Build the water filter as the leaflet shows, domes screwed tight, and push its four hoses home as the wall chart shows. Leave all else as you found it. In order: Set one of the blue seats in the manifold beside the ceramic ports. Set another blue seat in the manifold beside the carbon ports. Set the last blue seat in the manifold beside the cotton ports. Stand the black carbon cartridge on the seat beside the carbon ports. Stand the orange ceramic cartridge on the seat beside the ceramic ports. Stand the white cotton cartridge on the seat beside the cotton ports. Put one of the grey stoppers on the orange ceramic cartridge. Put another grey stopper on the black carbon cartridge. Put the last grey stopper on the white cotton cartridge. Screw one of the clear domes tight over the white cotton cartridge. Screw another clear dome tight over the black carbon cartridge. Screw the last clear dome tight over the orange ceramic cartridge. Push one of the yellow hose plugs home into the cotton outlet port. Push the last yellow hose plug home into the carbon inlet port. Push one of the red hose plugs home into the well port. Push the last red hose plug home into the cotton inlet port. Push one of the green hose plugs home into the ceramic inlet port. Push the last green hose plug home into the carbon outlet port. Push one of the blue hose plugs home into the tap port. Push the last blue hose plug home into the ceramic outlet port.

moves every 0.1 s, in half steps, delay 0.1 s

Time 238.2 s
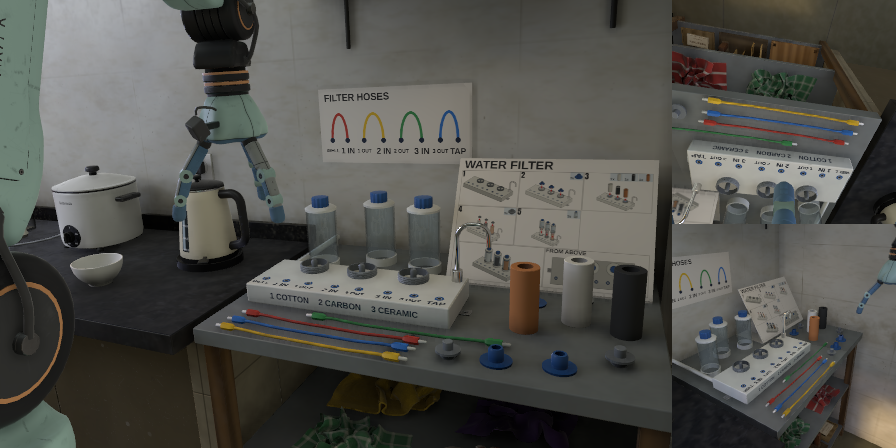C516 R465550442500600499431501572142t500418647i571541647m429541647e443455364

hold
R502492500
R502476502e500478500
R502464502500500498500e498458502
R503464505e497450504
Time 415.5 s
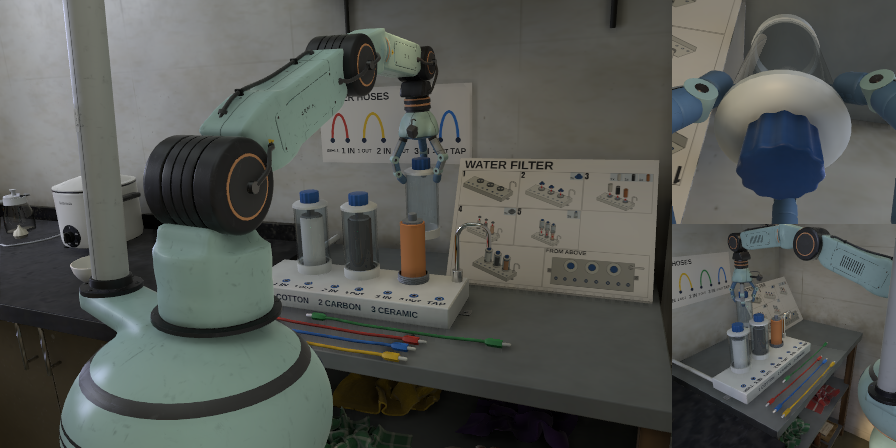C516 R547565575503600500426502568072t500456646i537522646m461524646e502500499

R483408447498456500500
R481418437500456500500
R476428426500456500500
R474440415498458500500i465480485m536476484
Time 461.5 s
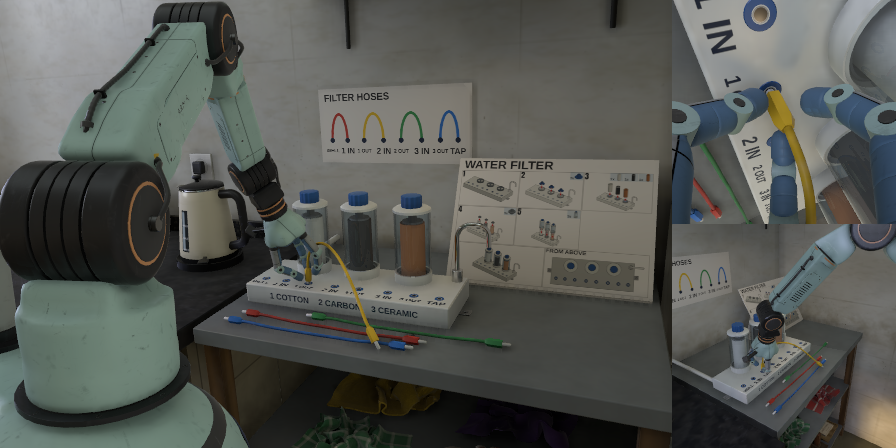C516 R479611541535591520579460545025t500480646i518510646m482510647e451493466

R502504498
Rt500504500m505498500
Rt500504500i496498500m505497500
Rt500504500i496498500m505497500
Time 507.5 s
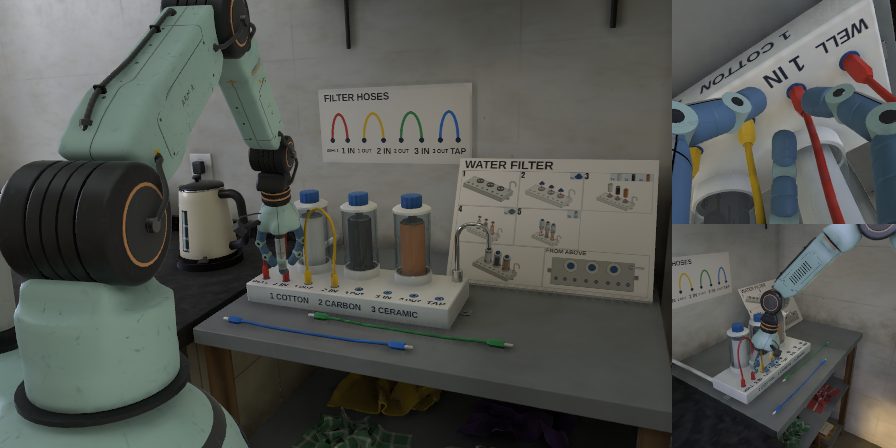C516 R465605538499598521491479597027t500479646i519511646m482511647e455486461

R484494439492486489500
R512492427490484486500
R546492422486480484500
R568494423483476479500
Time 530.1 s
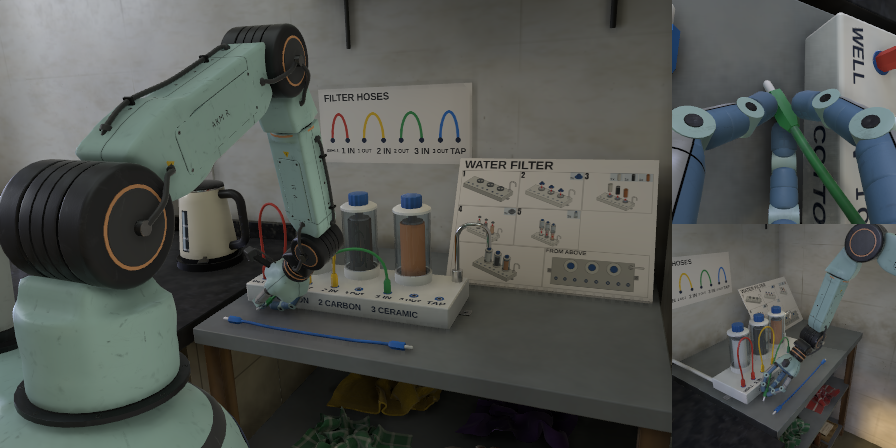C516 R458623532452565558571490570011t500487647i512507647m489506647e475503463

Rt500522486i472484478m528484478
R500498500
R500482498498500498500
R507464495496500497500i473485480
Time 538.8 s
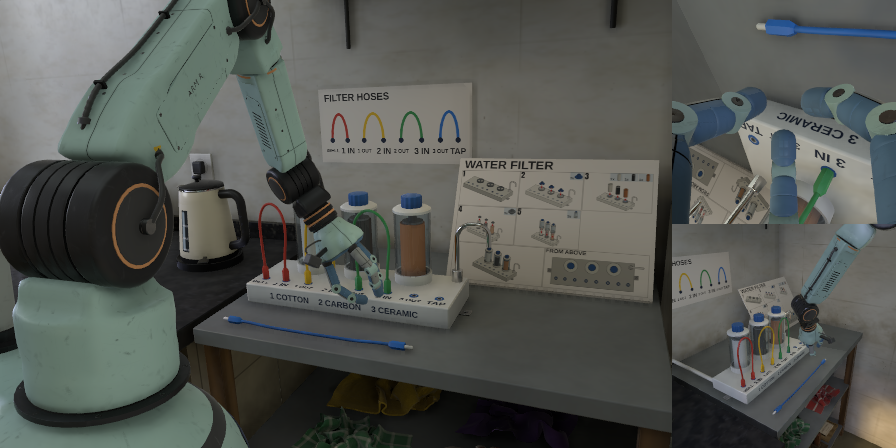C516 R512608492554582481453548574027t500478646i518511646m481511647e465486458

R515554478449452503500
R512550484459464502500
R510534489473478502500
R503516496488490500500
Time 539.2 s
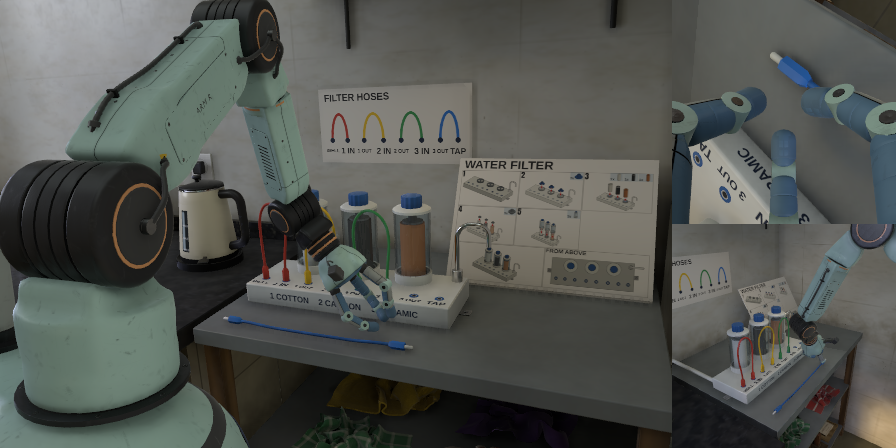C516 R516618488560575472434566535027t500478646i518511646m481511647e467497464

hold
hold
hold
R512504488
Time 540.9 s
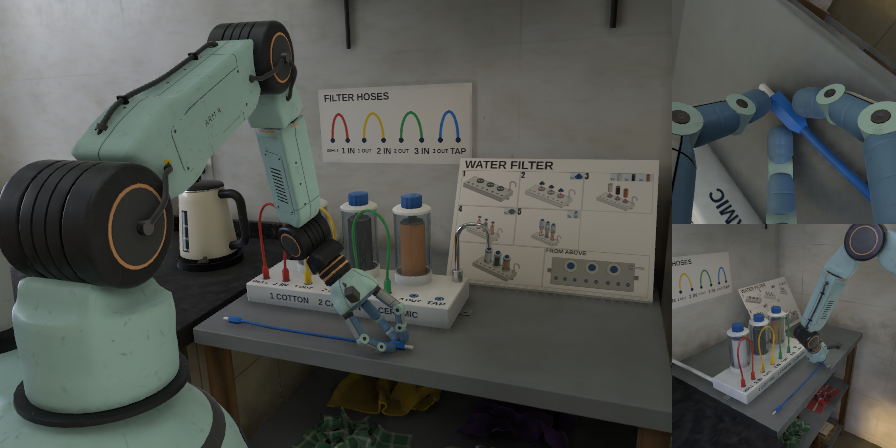C516 R520626483561574471433567532017t500482646i515506645m485505646e471501464

Rt500504500i497501501m504501501
Rt500504500i501504501m499504501
Rt500504500
Rt500504501
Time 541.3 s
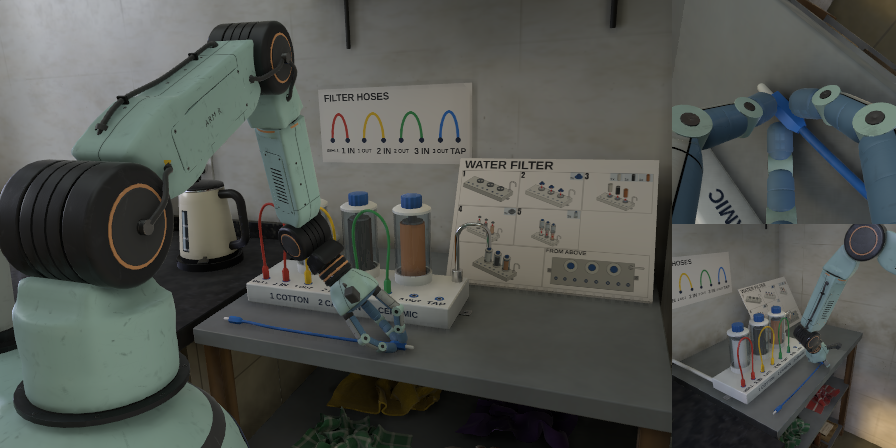C516 R521626483561574471433567532012t500487646i514505645m486505646e471501465

Rt500501499i496501500m505501499
Rt500503497i493498498m508498497
R500500500500500502500
R502482500503500507500t500504498i493499498m508498498
R504464501506500513500
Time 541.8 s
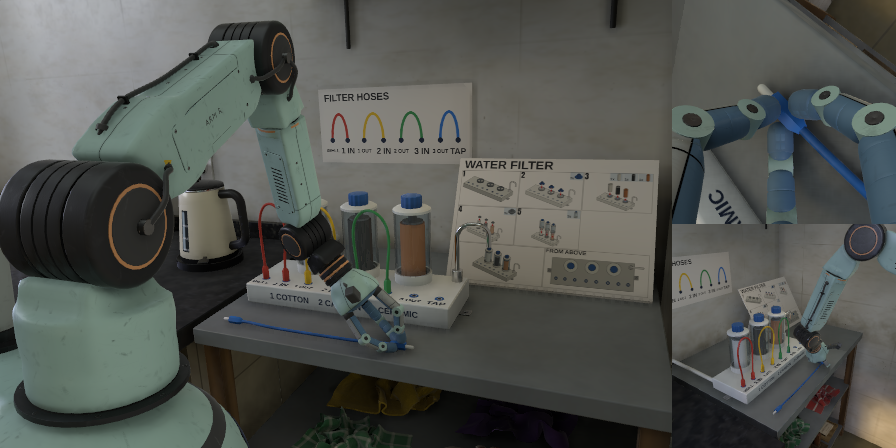C516 R521624483559576472432566532006t500490644i511504645m489504645e471500463

R511458506514502526500
R521460511520502541500t500502499i494499497m506498497
R526466514526502546500t500502499i492498496m507498496
R527472512528502544500t500503499i491497496m508497496
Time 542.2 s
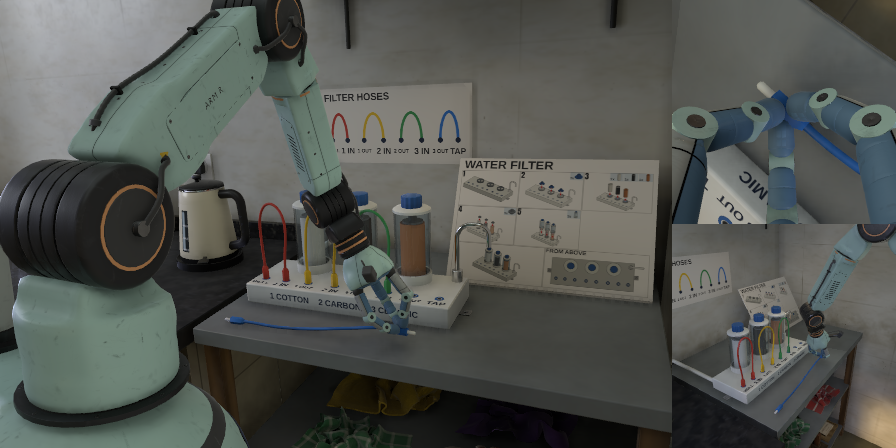C516 R523617485537591482418541541004t500492644i511504645m490503645e478488453

R525478512528504542500m509497496
R523480511529504538500t500502499i491497496m509497495
R521484509529506537500
R521486509529508537500
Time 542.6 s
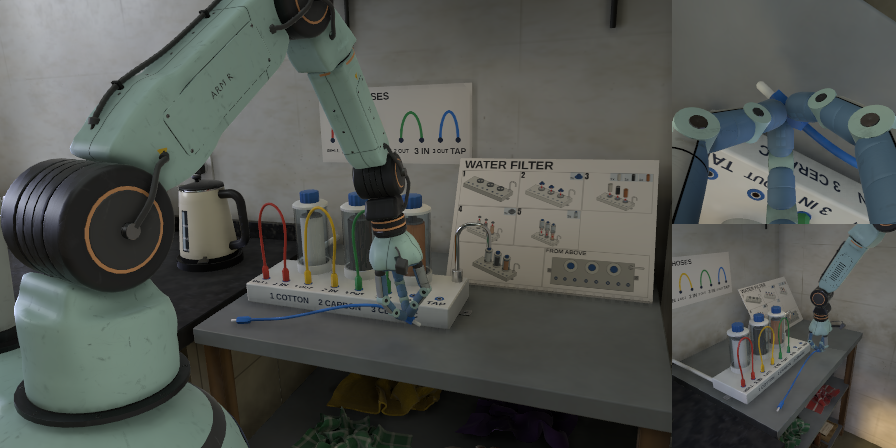C516 R527613488509600501413507549003t500493643i511504645m490503645e487484444

R523488509533512539500
R523488509538516542500
R523488511542524542500
R525488512544530545500
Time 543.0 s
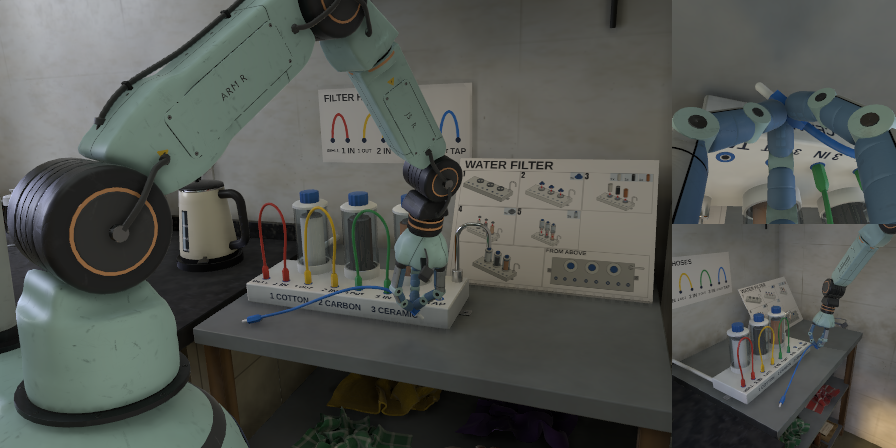C516 R531610491482594528423468556003t500493643i511503645m490503645e498486436

R524490514546538549500
R526490516545546551500
R528492516541554552500i491498495
R530492518535558551500
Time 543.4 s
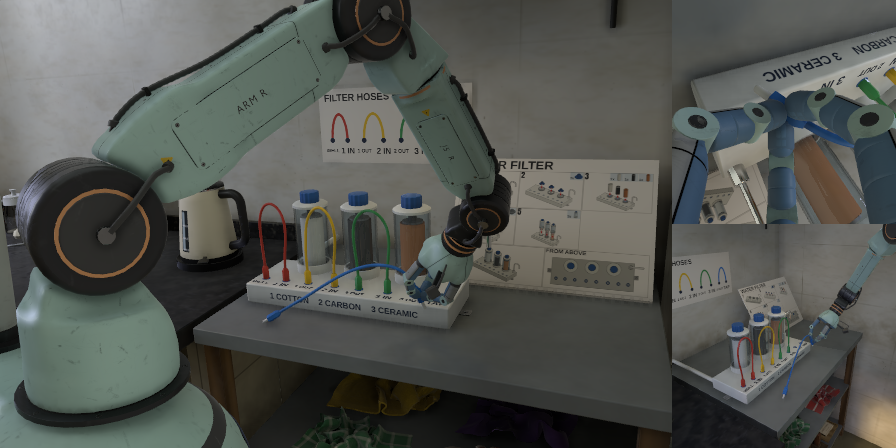C516 R535607495468574559455433559003t500493643i511503645m490503645e507493430

R534492527527556550500
R539496536518544545500
R538506542508516527500
R534516541505492511500
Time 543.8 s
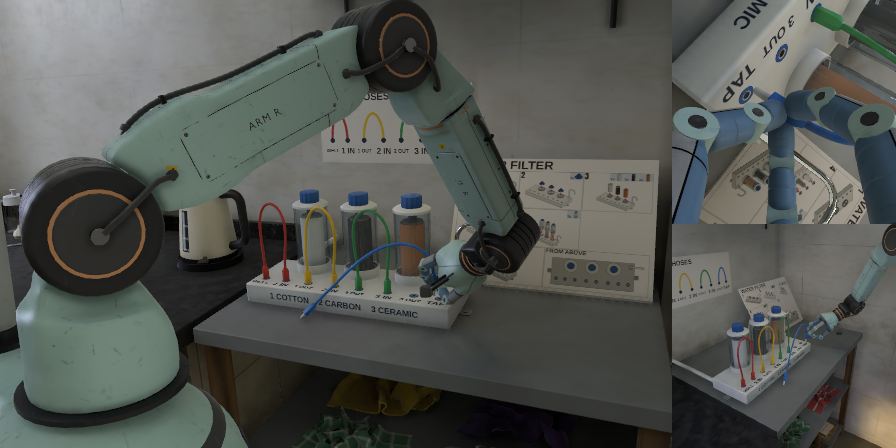C516 R544606503470552580502417555003t500493643i511503645m490504645e515505428

R521514525502488502500
hold
hold
R498500500
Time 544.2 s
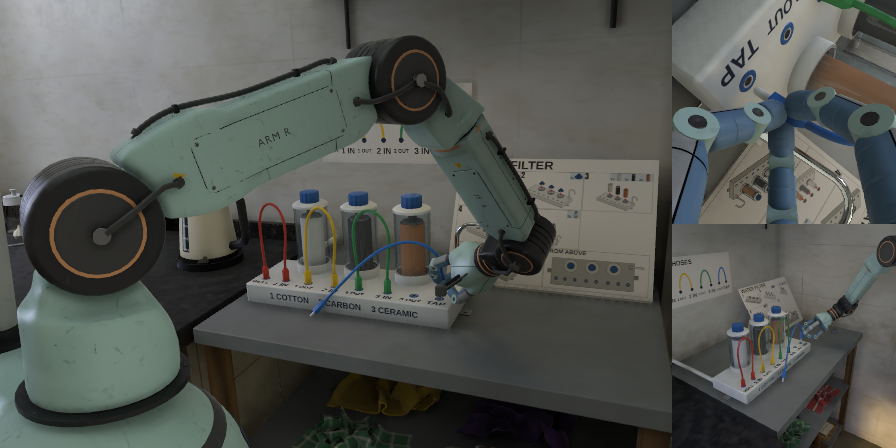C516 R547607506465551578500416555003t500493643i511503645m490504645e517511430

hold
Rt500503498i489498494m510496494
R496504501503500496500t500505497i486496492m513495492
R492508501505500495500m514494492
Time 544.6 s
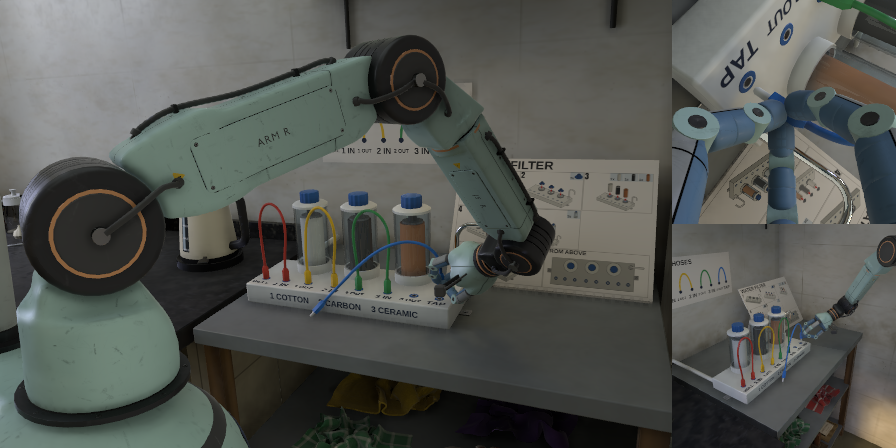C516 R546608507466551579499416554003t500494643i511502645m490504645e517511430

R494508501503500496500
R498506500t500505498
R500506500
R500508500
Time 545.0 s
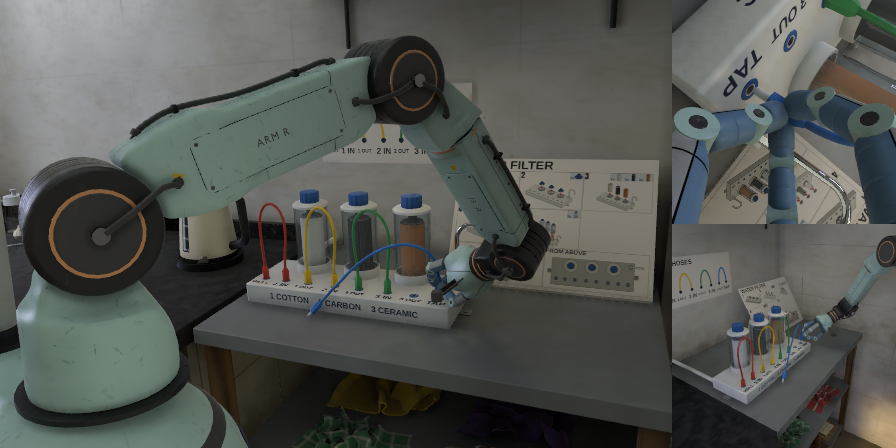C516 R546609507466551579497415553002t500495643i512502645m490504645e517512430

R500510500
R500508500
R500506498
hold
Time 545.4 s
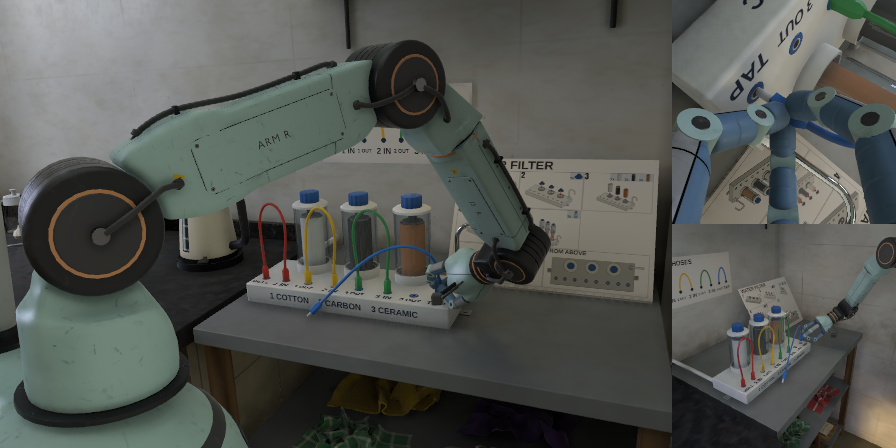C516 R546610507466551579497415553002t500496642i511503645m491505645e517513430

hold
hold
hold
R500500502
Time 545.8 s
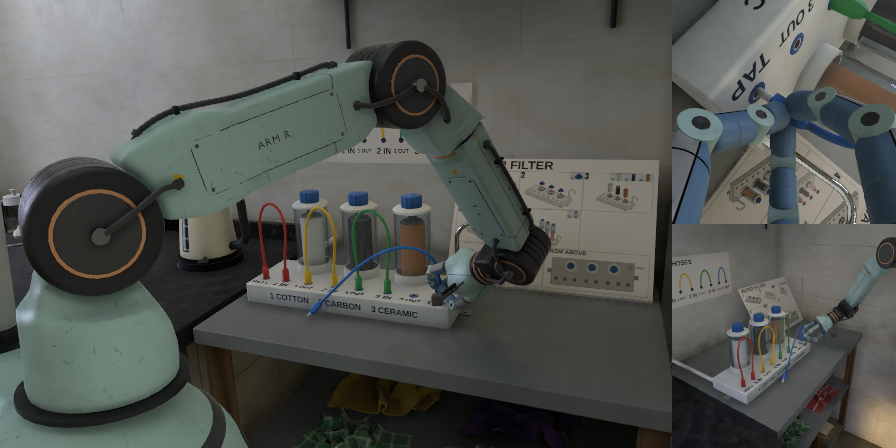C516 R546610506466551580498415553002t500496642i511503645m491505645e517513430

R500498502
R500494500
R500490500
R500490500
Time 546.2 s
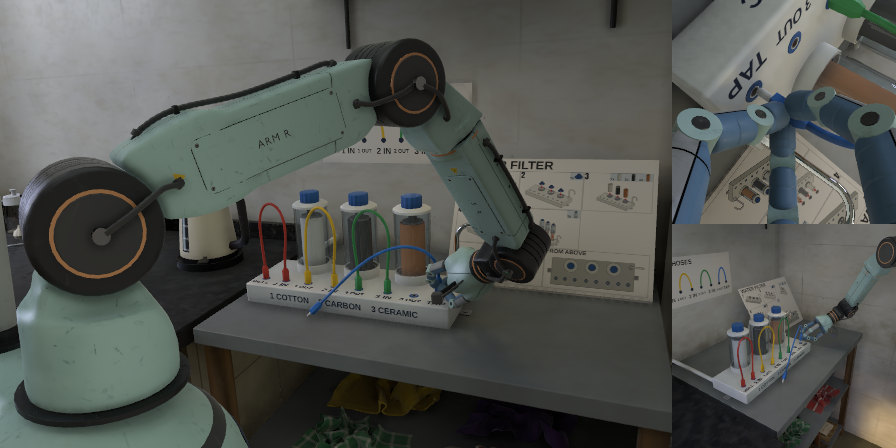C516 R546609507467551579497415553002t500495643i512503645m491504645e517512430

R500494500
hold
R500498500
hold
hold
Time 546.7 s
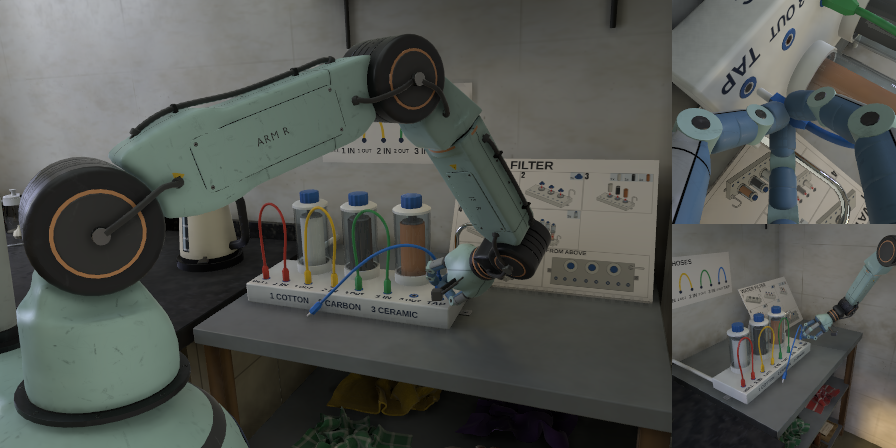C516 R546608507467551579498415553002t500495643i512503645m491504645e517511430

R502504502498500502500
R504508503493500505500
R502508502
R500506500
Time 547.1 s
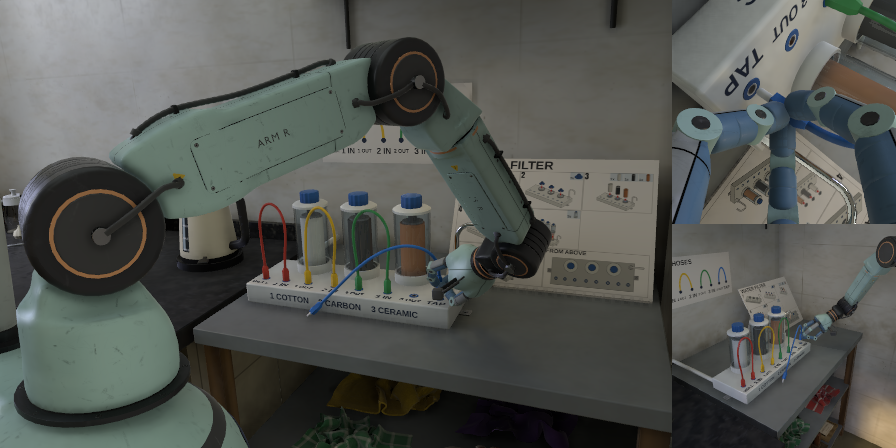C516 R546610507465553578499417556002t500495643i512503645m491504645e517512430

R500506500
R500508500
R500508500
R500510500
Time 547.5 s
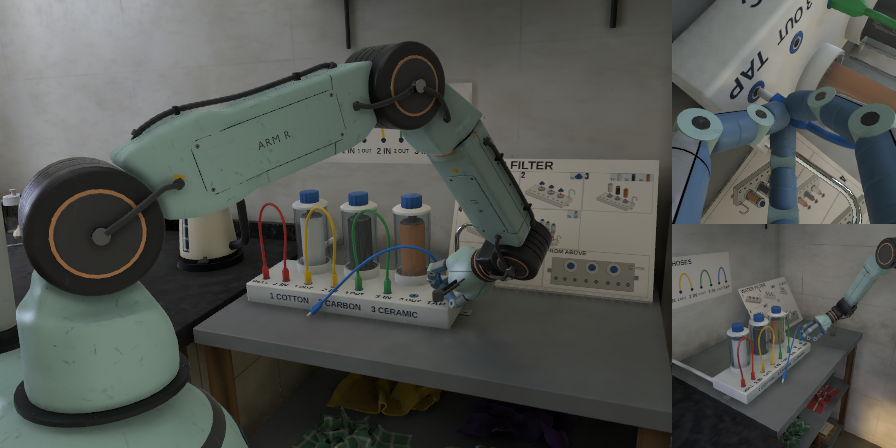C516 R546610507465552578499417555002t500496642i512503645m491505645e517513430

Ri485495492
hold
hold
hold
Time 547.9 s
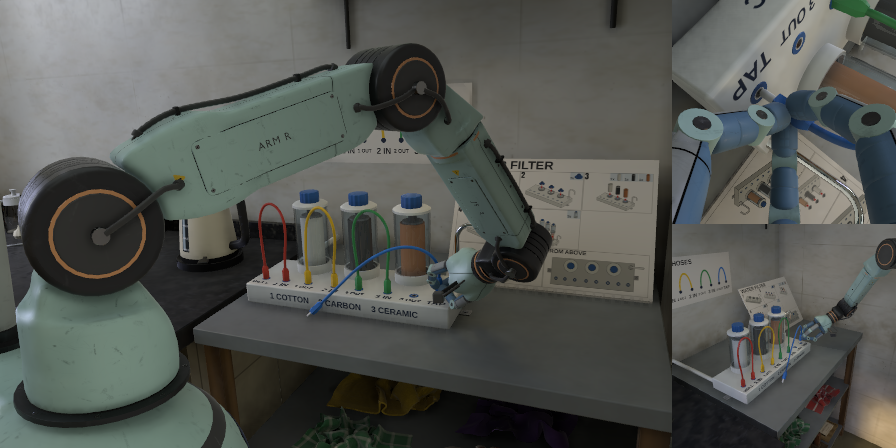C516 R546611507465552578499417555002t500496642i512503645m491506645e517514430

R500502502
R500498502
R500494500
R500492500
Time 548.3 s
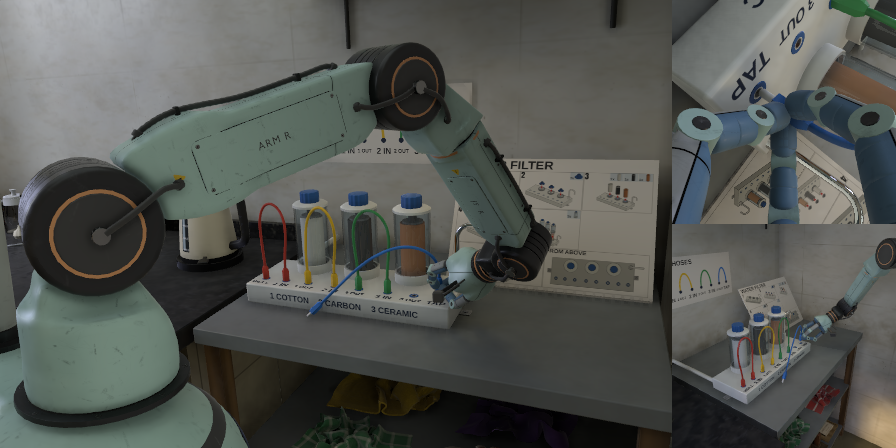C516 R546610507465552578499417556002t500495643i512502645m491504645e517513430

R500490500
R500492500
hold
hold
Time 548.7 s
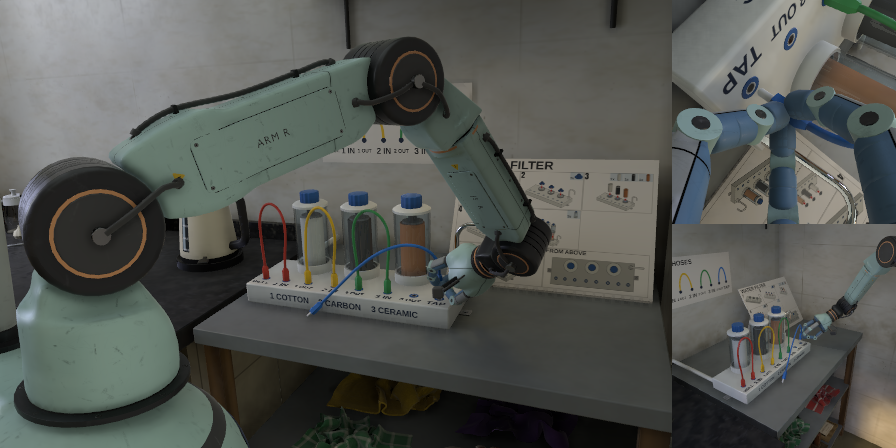C516 R546609507465553578499417556002t500495643i512502645m491504645e517512430

hold
R500502500497500493500
R498504498495500489500
R498502498
R500502500498500498500
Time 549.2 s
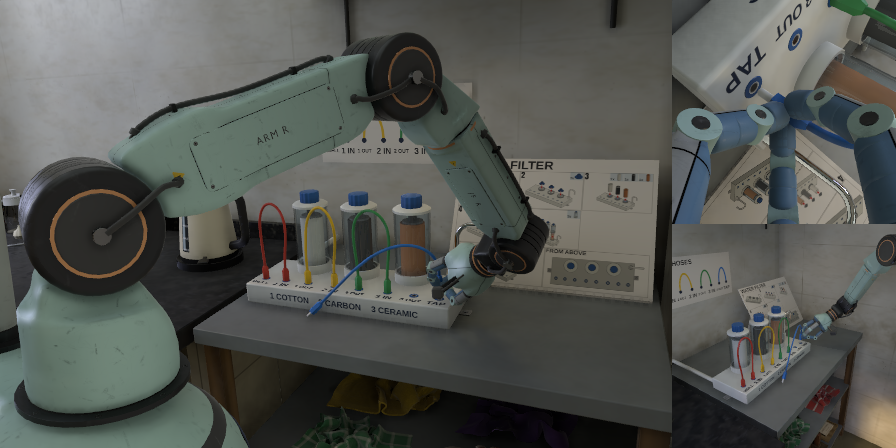C516 R546609507468556577495418557002t500495643i512502645m491504645e516510431

hold
R500500500
hold
hold
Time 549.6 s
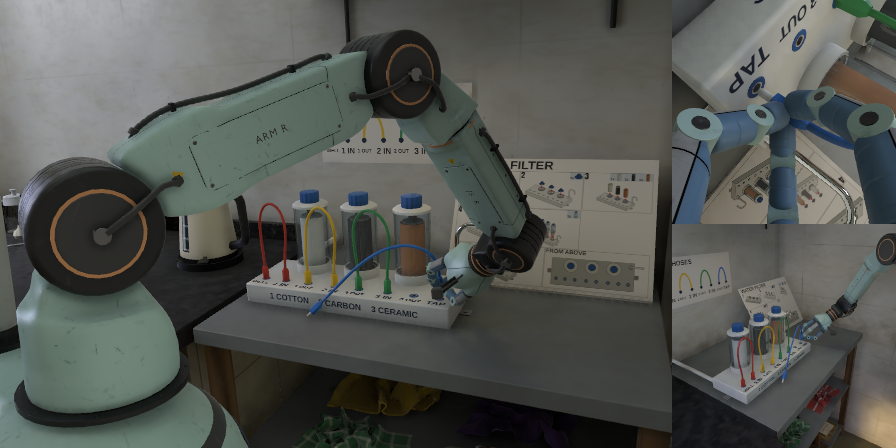C516 R546610507468556576495418558002t500495643i512502645m491504645e516510431

hold
R498502500
R498504500
R500506500
R500508500
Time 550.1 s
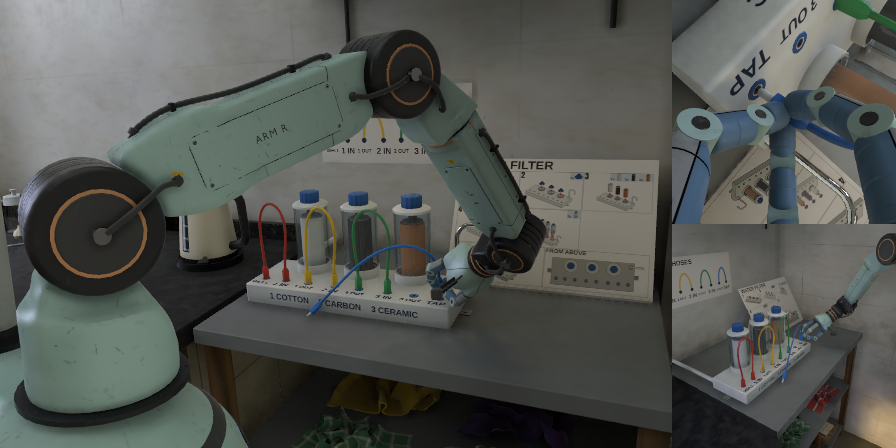C516 R546610507468556576495418558002t500495643i512502645m491504645e516510431

R500508500
hold
hold
hold
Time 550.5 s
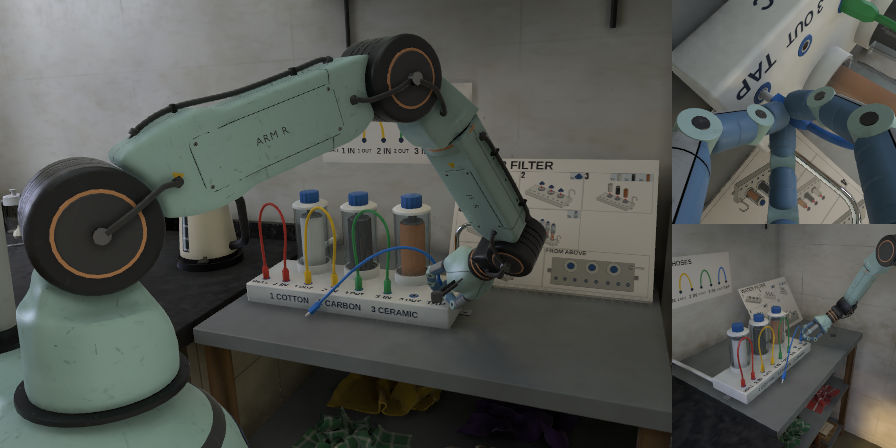C516 R546611507468556576495418558002t500495643i512502645m491504645e516511431

hold
hold
R500504500
R502506500500500502500
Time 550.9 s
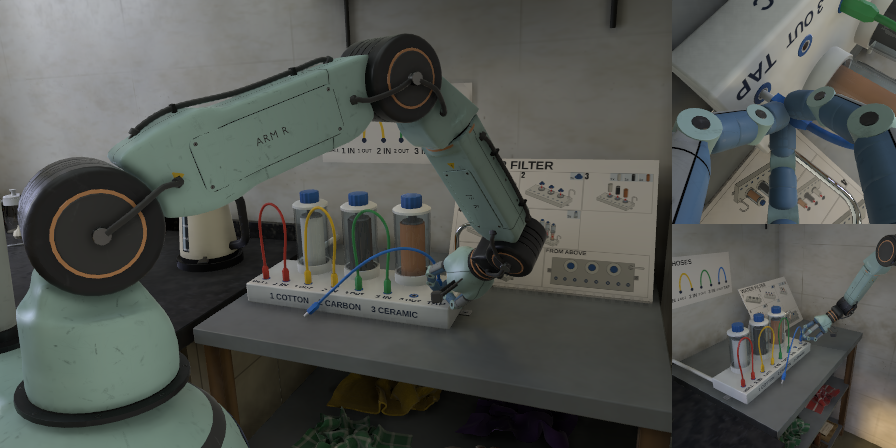C516 R546611507468556577495418558002t500495643i512502645m491504645e516511431

R500506500
R498506502
R497506504
R499506504
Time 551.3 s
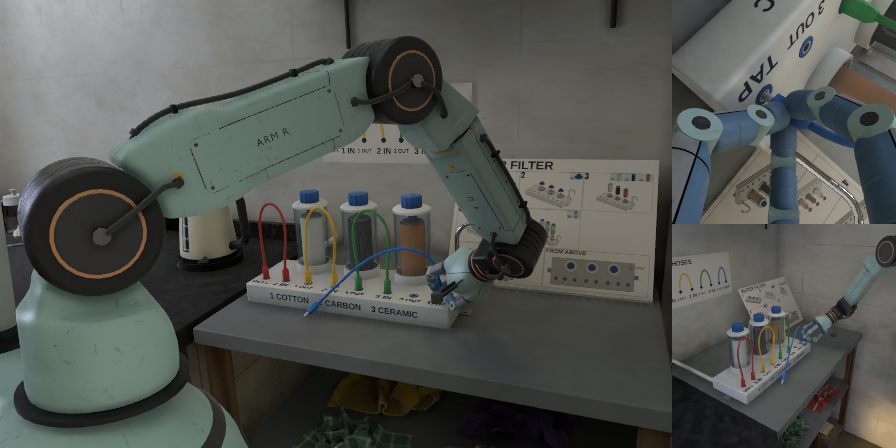C516 R546612507468556577496418558002t500496642i512502645m491505645e516511431

R502508502
R504508501
hold
R500504502
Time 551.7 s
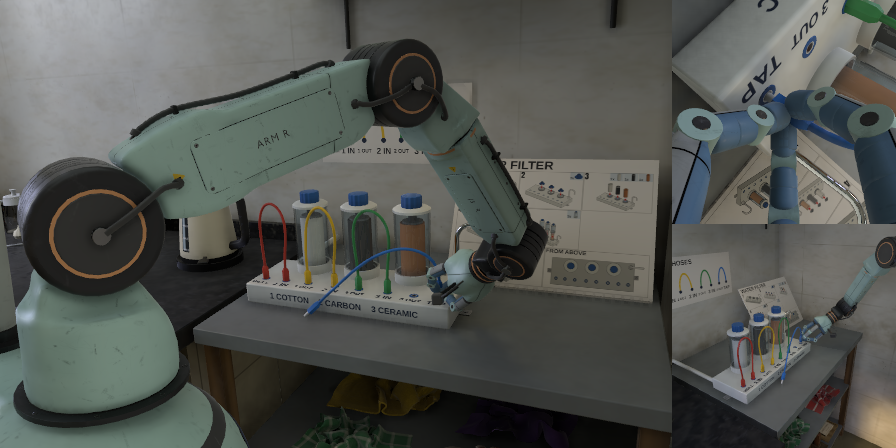C516 R546612507468556576496418558002t500496642i512503645m491505645e516512431

R498502500
hold
hold
hold
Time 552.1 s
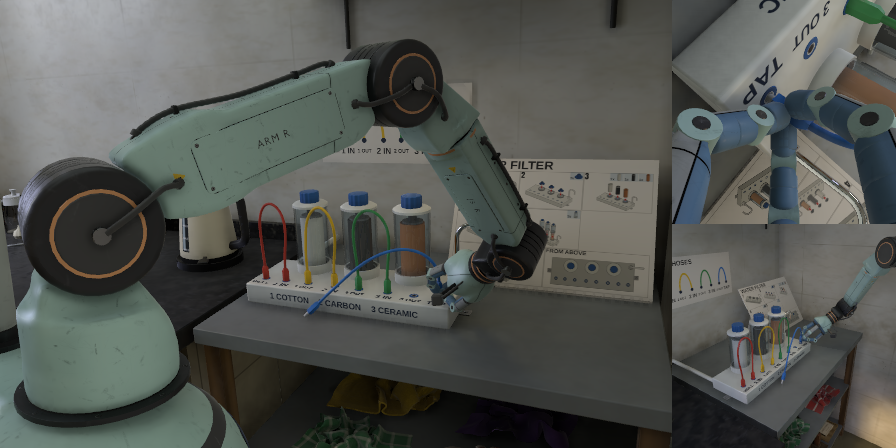C516 R546613507468556576496418558002t500496642i512503645m491505645e516512431

hold
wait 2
Rt500503498
R500500500t500498500i490498495m508496495
Rt500490503i499503499m499501499
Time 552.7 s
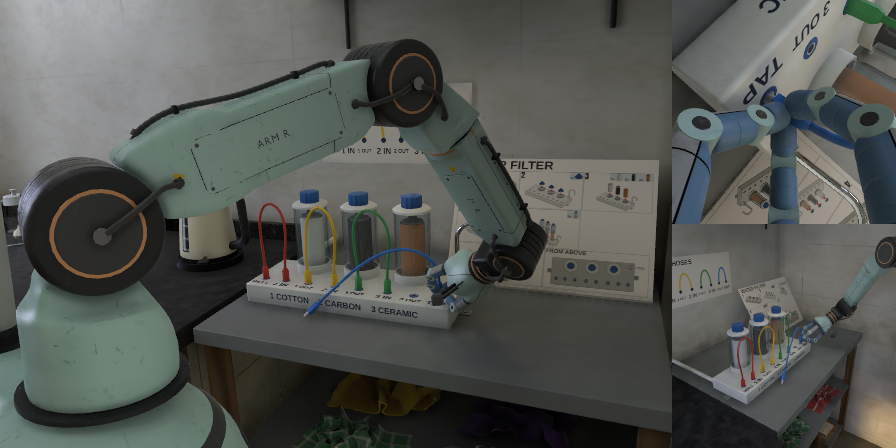C516 R546613507468556576496418558002t500496642i512503645m491505645e516512431

Rt500485504i506507501m492505501
Rt500487504i507508502m491506502
R500498502496500497500i507508502m492505502
R497496506477498489500t500494501i503504501m496502501
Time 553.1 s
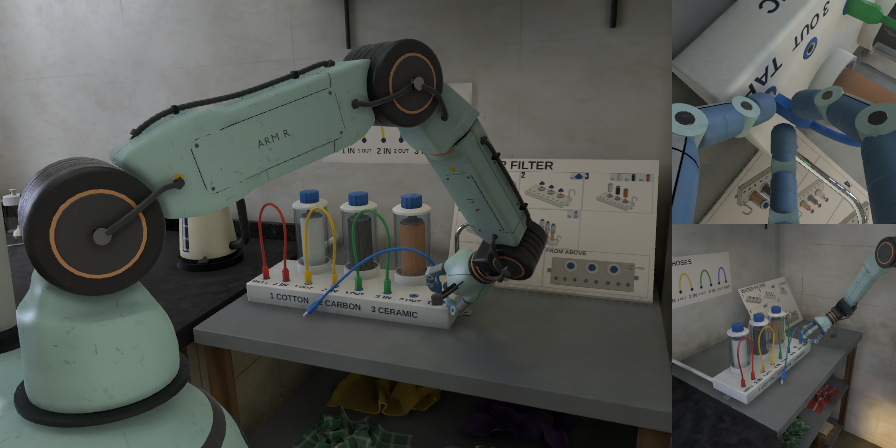C516 R546612507468556576496419558019t500484646i517508646m484509646e516511431

R497492510459496478500i501501500m499501500
R494490511452496471500t500494501i499499500
R494490513450496471500t500498501
R496488514452496471500t500501500
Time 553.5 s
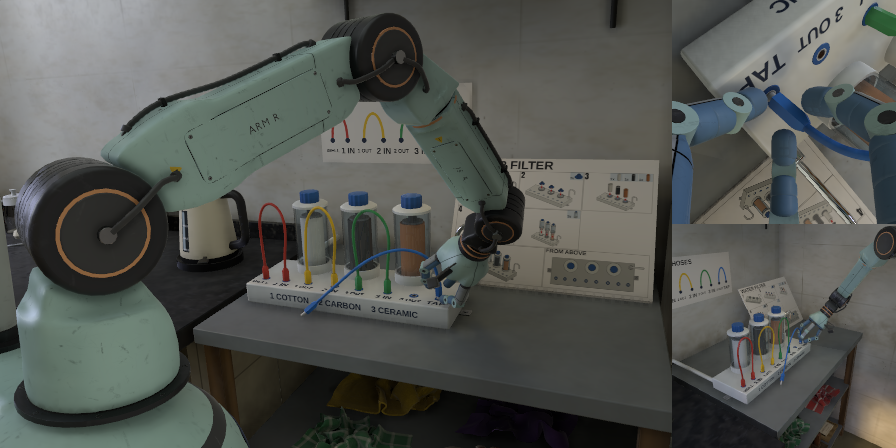C516 R545612508477580556482440578027t500478647i518511647m482511646e507501437

R498488514455496473500
R499492510472498482500
hold
hold
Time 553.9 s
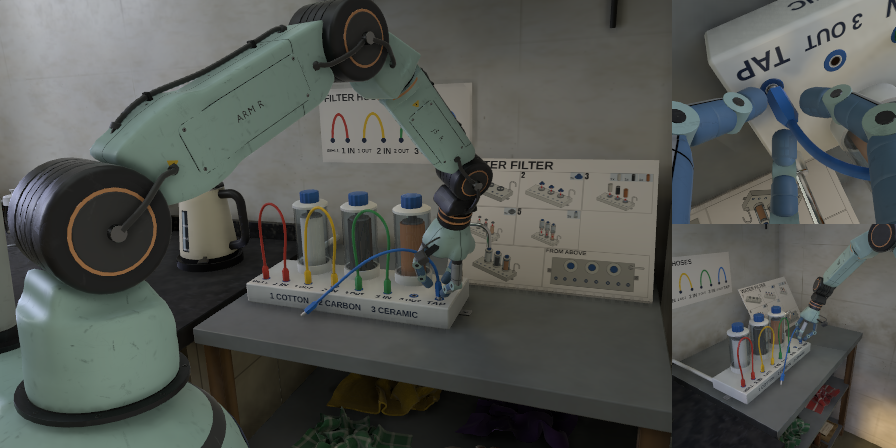C516 R545610510490594533473465590025t500479647i518510647m482511646e501498442

hold
R500502498t500505500i495497500m504497500
R498504498
Rt500505500i495497500
